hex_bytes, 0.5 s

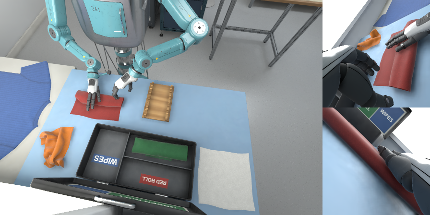R -358 868 486, 0 88 -47, -1 -47 -88, 30, tips 56 104 74, 27 144 96, 4 153 102. L -175 736 469, -11 99 -8, 80 14 59, 60, tips 15 -9 124, 22 -84 126, 4 -84 125. Base. Camera 1683, 3 89 46, 100 -3 0

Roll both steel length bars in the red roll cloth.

7CA92D89F800800800B0480080080080080080080080080080080080080080080060C800800800800800800800800800800800800
